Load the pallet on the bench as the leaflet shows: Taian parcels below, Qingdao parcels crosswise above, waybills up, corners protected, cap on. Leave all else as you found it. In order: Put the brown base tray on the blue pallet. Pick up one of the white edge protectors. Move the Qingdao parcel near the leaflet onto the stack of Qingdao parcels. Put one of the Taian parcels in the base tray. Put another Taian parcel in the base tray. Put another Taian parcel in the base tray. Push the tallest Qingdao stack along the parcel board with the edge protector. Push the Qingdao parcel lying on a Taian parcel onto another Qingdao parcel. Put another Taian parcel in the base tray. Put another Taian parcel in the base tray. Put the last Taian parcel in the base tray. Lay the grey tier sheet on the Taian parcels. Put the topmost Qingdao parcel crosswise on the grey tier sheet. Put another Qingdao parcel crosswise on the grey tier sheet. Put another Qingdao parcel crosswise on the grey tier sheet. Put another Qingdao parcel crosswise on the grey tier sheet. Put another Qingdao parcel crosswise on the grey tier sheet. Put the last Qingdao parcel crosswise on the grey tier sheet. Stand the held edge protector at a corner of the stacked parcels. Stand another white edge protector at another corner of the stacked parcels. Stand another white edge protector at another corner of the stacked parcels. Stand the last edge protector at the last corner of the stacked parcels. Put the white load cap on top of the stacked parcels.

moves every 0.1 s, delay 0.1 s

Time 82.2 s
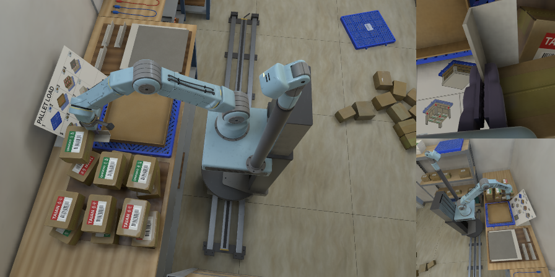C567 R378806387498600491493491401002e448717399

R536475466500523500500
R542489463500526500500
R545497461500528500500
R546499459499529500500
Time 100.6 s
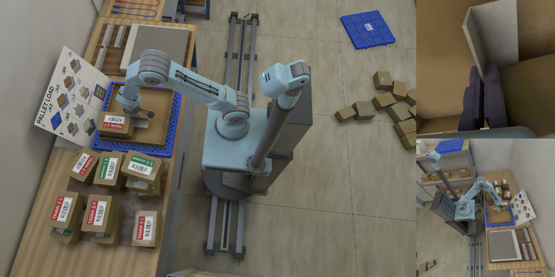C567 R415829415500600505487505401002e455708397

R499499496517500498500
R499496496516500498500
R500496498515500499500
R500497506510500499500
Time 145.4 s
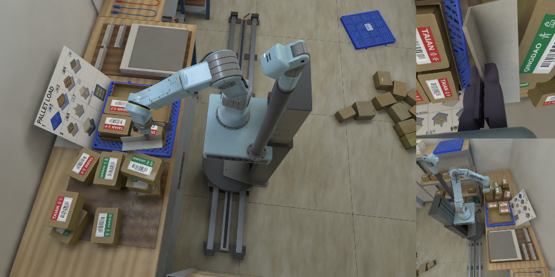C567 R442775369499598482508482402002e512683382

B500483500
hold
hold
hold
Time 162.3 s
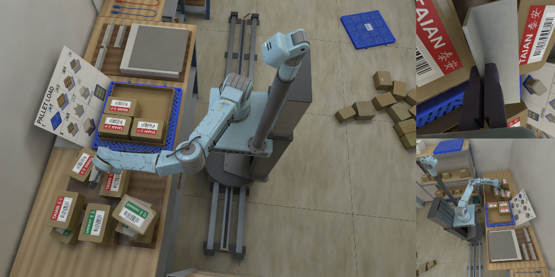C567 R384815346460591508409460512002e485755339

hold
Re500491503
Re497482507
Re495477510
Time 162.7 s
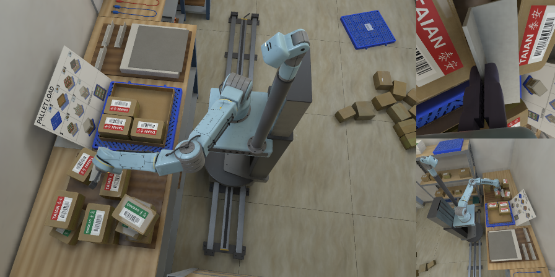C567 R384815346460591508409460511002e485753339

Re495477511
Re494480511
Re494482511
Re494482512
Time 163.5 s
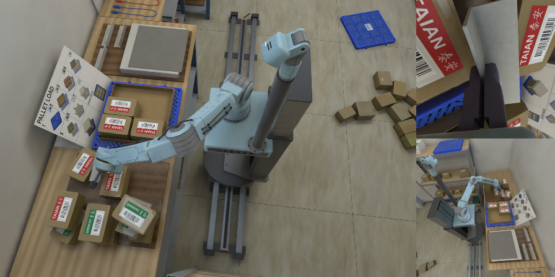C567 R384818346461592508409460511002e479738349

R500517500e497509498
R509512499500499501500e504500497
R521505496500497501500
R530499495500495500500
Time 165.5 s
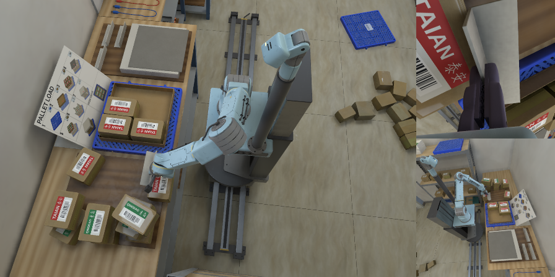C567 R439822344460591508409459510002e517718344

R497467499
R505452493500500498500
R515449485500500497500
R529462471500500495500
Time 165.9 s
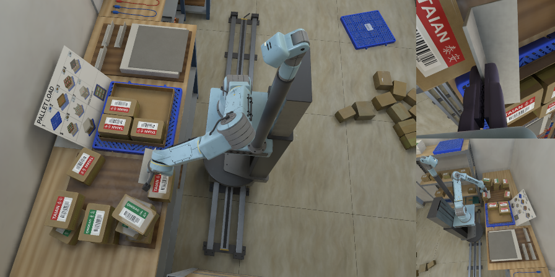C567 R441805340462592507408462511002e528712348

R542481458500500493500
R548496452500500492500e530505497
R550503450499500492500e516499502
R544516456499500492500e503499501
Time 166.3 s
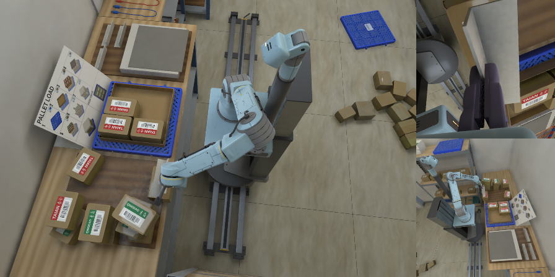C567 R461800321473596507405472511002e540712348

R536530464499500494500e497508493
R523540477499500496500
R510543490
R501531499
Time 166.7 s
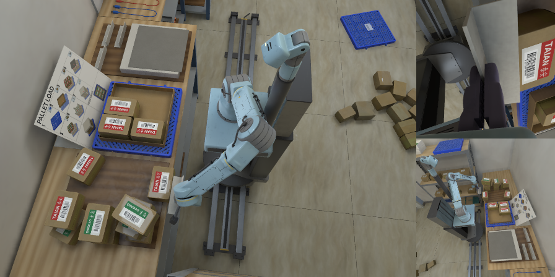C567 R472816310479597506403478512002e539718343

R499512501
hold
hold
hold
hold
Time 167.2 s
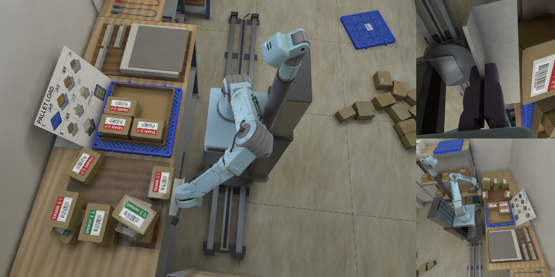C567 R472819310479598506403478512002e538720342

R498513500499500489500
R497527500498500479500
R495538500498500483500
R499544500499500492500
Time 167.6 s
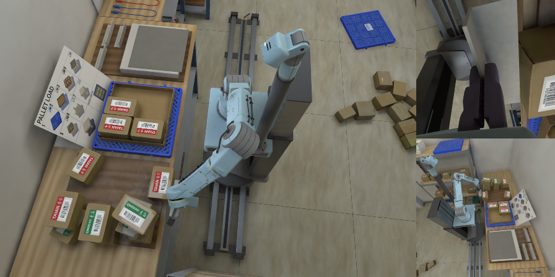C567 R470826311497600504401496512002e528721341

R501539499
R500526500
R500513501
R499505500
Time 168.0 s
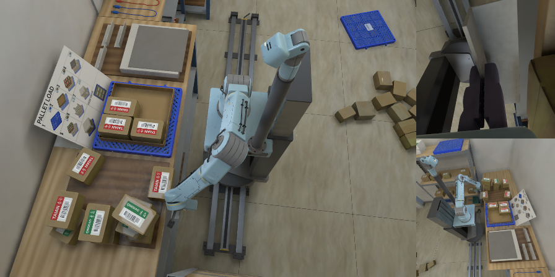C567 R471841310500600504401500512002e520730336

R493502501
R486500502
R482500502
R482500502
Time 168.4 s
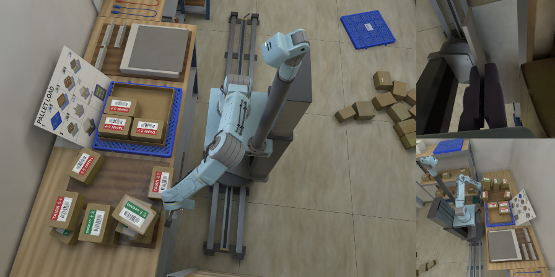C567 R466842311500600504401500512002e515732336

R484500502
R485499502
R490500501
R496499500
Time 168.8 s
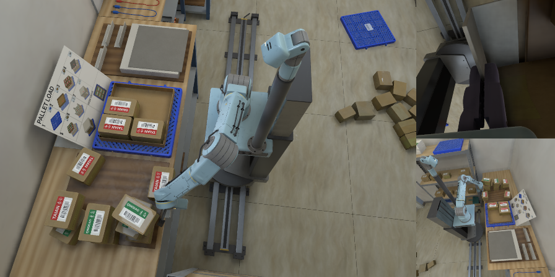C567 R460842312500600504401500512002e512733337

R500495500500500504500
R501490500500500507500
R501487500501500507500
R500487500501500504500
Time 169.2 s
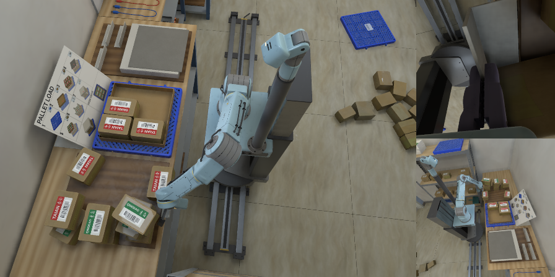C567 R460839312494600503401494512002e514732337

R500491500
hold
R500499500501500501500
hold
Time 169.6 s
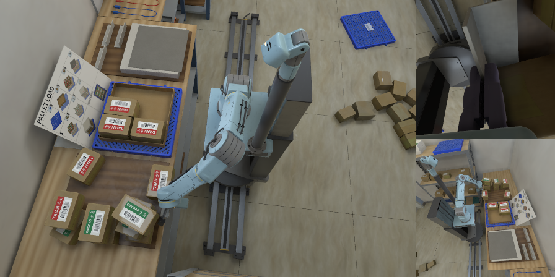C567 R460836312492600504401491512002e517730337

hold
hold
R508500500
R515499501501499500500
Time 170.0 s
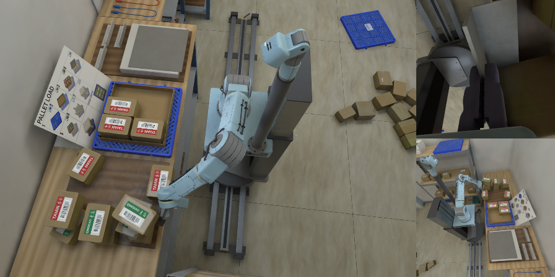C567 R460836312491600504401491512002e518730337

R513492512501492500500
R505485525500484500500
R500479537500477500500
R498476544501473500500
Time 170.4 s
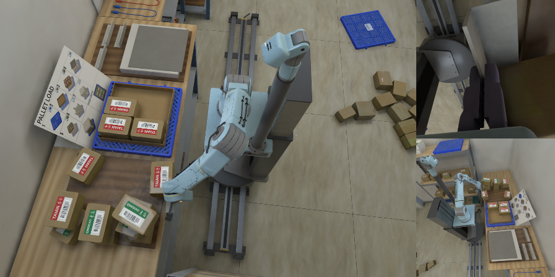C567 R464832319491600502401491495002e519723341

R498474547501472500500
R498474546501472500500
R498474546501471500500
R498475547501471500500
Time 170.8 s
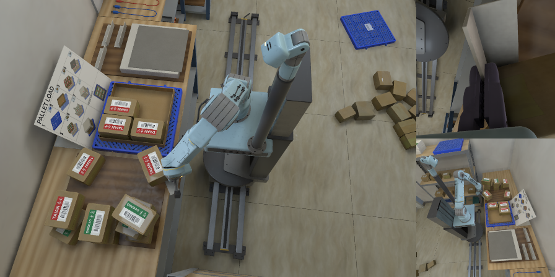C567 R464821339491600498412491453002e511704358

R498475547501471500500
R498474547501471500500
R498475545501472500500
R498476545501472500500
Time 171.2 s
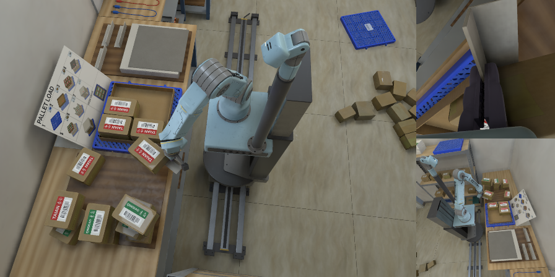C567 R463810359493600495441492419002e505691380

R499480545500473500500
R499486542500475500500
R498501532500480500500
R499515520501487500500
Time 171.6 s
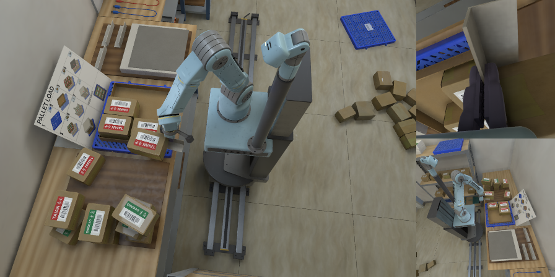C567 R462802378496600492477492403002e504683399

R499521510501494500500
R500517503500498501500
R500510500
hold
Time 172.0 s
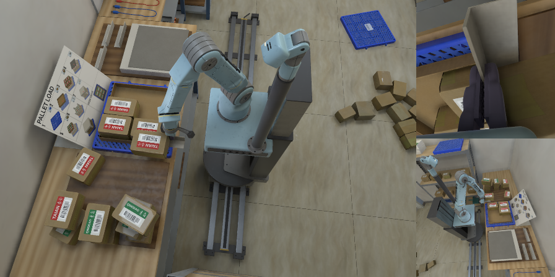C567 R462810382497600493485492401002e496685400

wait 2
R500499500
hold
R500499500499500501500 B500492500
B500478500
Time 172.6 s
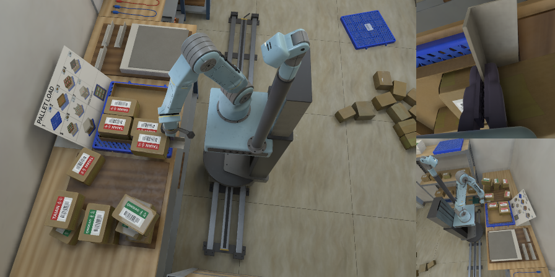C567 R462811382497600493485492401002e495686400

B500462500
B499452500
B499448500
B500449500
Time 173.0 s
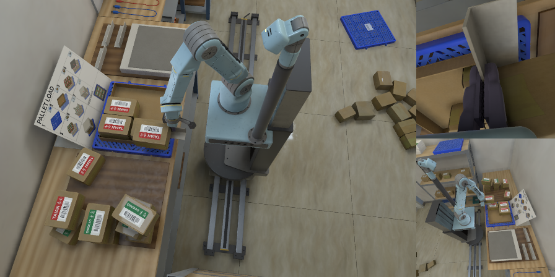C567 R464811396497600492485492401002e497686414

B500455500
B499467500
B499484500
hold
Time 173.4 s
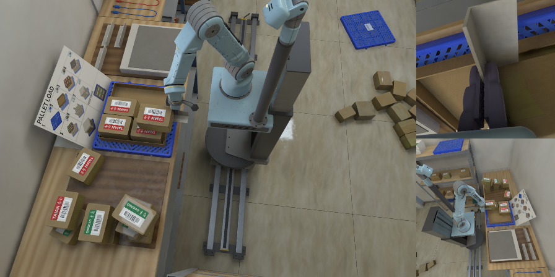C567 R466811416496600492485491401002e499686434

hold
hold
hold
hold
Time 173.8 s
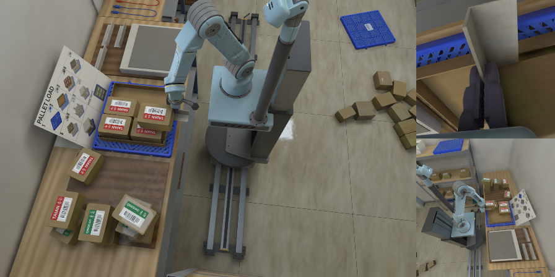C567 R466811416497600492485492401002e499686434

R500504501
R499509501
R498511501501500500500
R499510501502500500500
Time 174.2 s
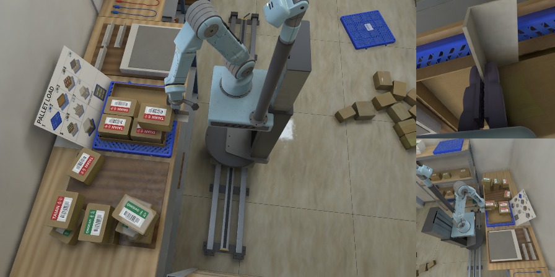C567 R466813416497600492485492401002e496688433

R500505500503500500500
R500501500504500499500
R500499499505500499500
R500499500505500500500
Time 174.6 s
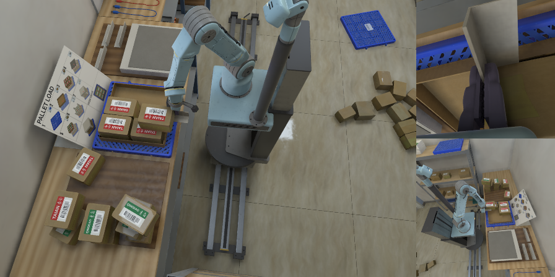C567 R466815416497600496485496401002e496689430

R501500507
R502500514
R502500519
R503500520500500499500
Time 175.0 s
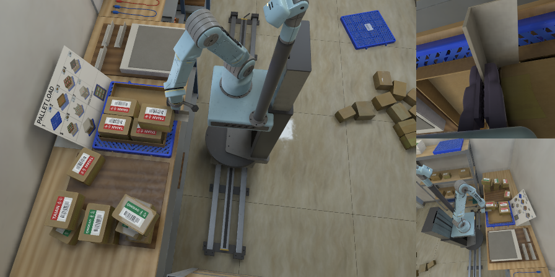C567 R466815419497600501485500401002e497689428

R503500519
R502500516
R502500509
R501500503
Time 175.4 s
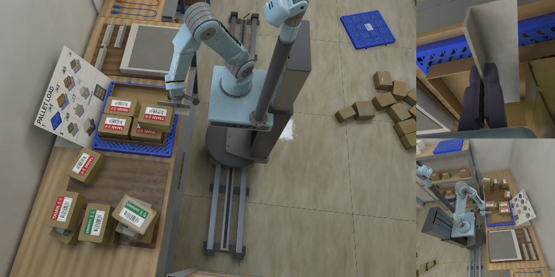C567 R467815427498600501485500401002e496688433

hold
hold
R497484502
R491470506
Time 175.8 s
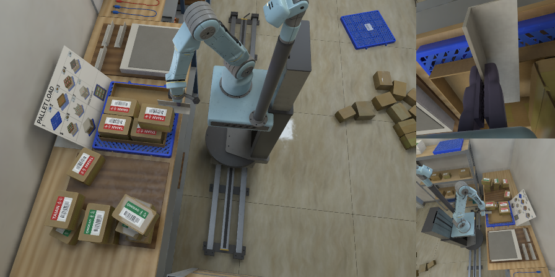C567 R467815428499600501485501401002e496687434

R477474517
R461488527500499501500
R453497532
R454501532501499501500
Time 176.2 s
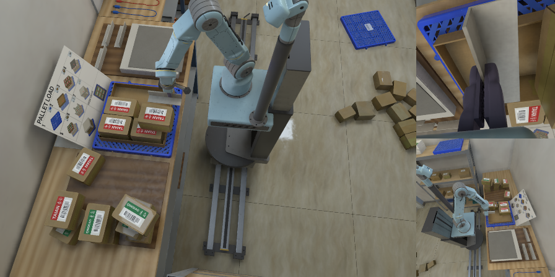C567 R452805438498600500486500401002e497685442

R458514529501498501500
R466529524
R481543514
R494551504
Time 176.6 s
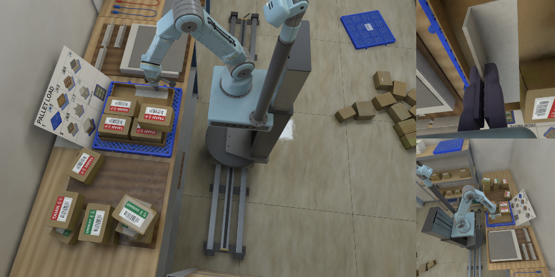C567 R438814448497600501488501401002e484691445

R500547499500500499500
R502535499499500497500
R502523499499500497500
R500514500500500498500
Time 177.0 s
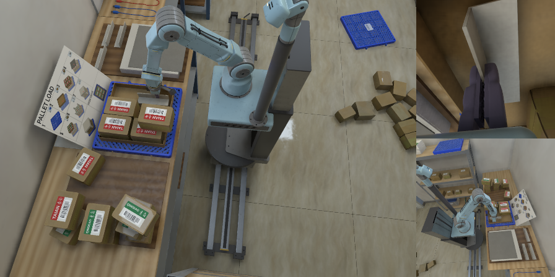C567 R438832448500600500488500401002e468703446

R500506500500500499500
hold
hold
R501488500
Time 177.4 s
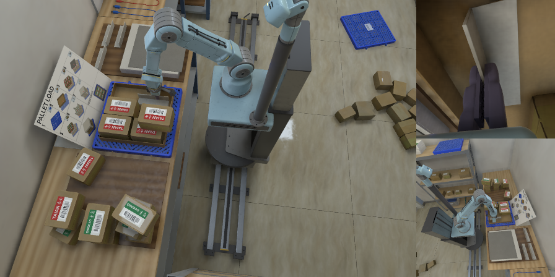C567 R438834448500600500488500401002e465706446

R501471500
R501453500500500500500
R500442499
R501435496500502501500
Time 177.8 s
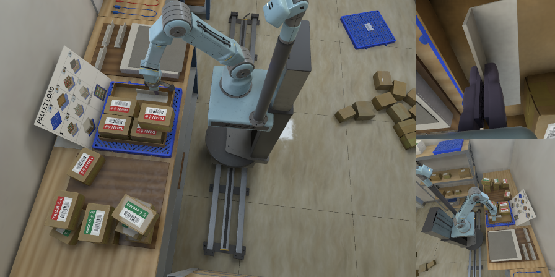C567 R438819448501600500488500401002e474698446

R504436492500506501500
R511447481499514501500
R516462470498522502500
R520478463497527503500
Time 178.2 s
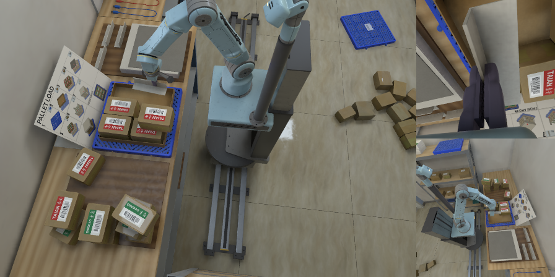C567 R441795442499600499473499404002e495685446

R521491461497528504500
R521499460497529504500
R521501460497529503500
R521502460497530503500
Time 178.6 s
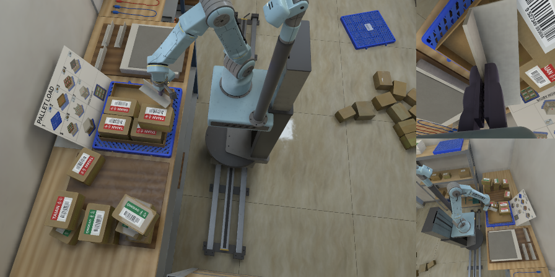C567 R452791423492600497432492427002e510681440

R521502460497530504500
R521502461497529504500
R521502462497529503500e520503476
R521502462497529503500
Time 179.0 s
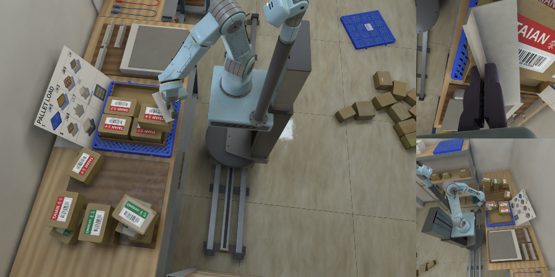C567 R460792408486599499410486459002e516681434

R523502459497531504500
R523502460497530504500
R521502462497528503500
R513501476498518502500
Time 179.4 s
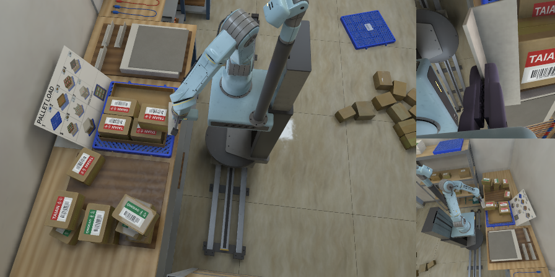C567 R470793389480598503402480508002e529684418

R505500491499507501500
hold
R500500500500500500500
hold
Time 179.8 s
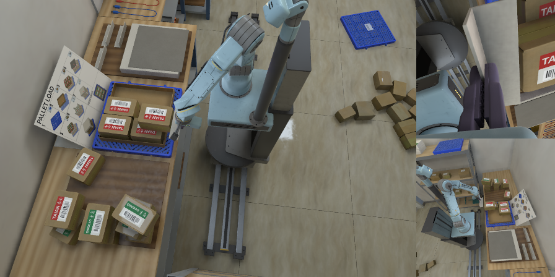C567 R472793387479598504403479514002e531685416

R500501500
R498508501499500493500
R496518500498501484500e472509487
R494527499498501483500e468515479
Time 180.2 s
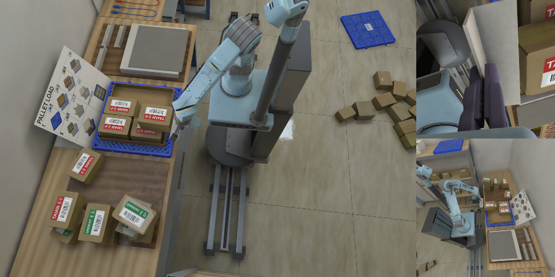C567 R471796387490599503402490515002e525687414

R497538499498500489500e469520475
R499542500499500495500
R500535501
R500523500
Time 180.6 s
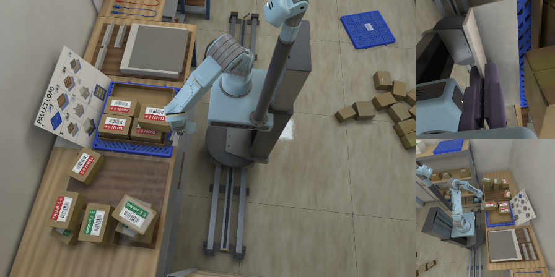C567 R470811387501600501401501516002e516693406

R500510500
R497503501
R490500502
R484500503
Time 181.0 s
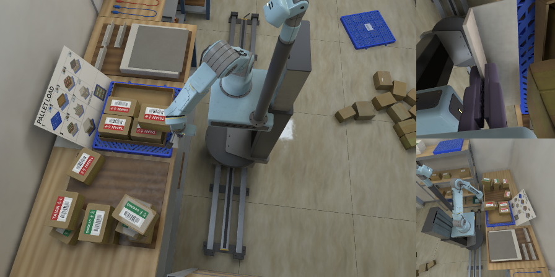C567 R469815387501600501401501516002e512697403

R482500503
R482500503
R483499502
R486500502
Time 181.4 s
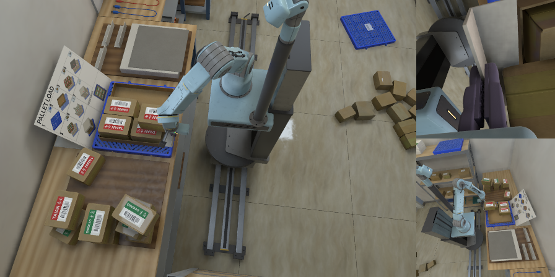C567 R461815388501600501401501515002e507698402

R492500501
R497498501500500501500
R500493500500500504500
R501489500500500506500
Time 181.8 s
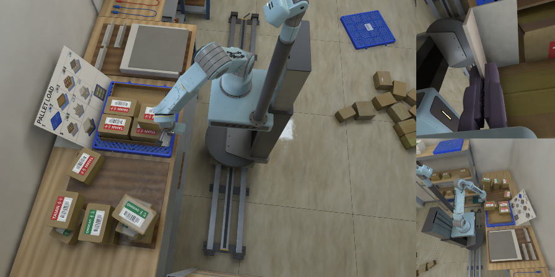C567 R458815389500600501401500516002e505699403

R502486500501500505500
R500488500
R500494500501500501500
R500498500
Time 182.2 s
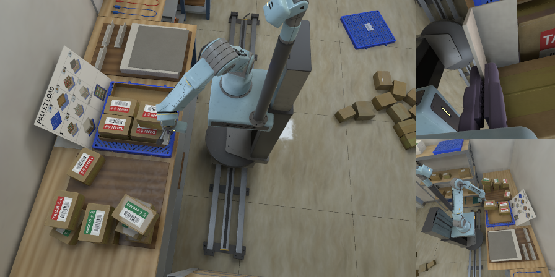C567 R458810389494600501401494516002e511696404

R500499500
hold
hold
hold
R504499518501499501500
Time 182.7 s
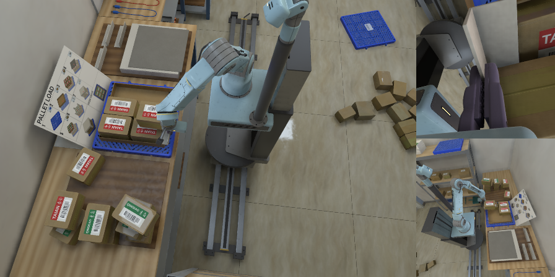C567 R458810389494600502401494516002e511696404

R508500537
R511502551500498500500
R512508551500498500500
R509519537
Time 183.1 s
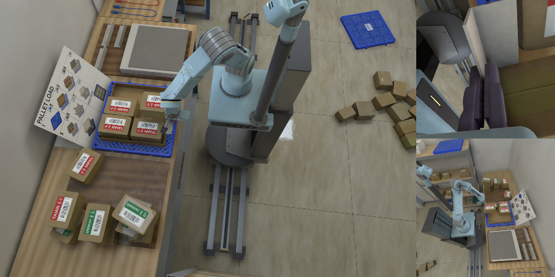C567 R462811405494600501401494513002e509692412

R505527518
R501520505
hold
hold
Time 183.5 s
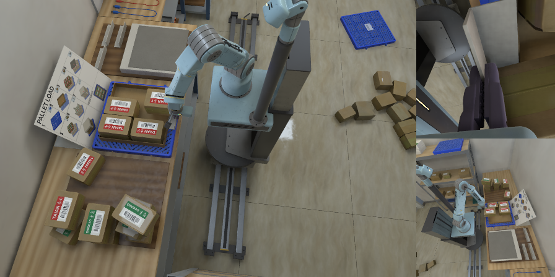C567 R464819412494600501401494513002e500693415

hold
R499500500
hold
hold
B500499500
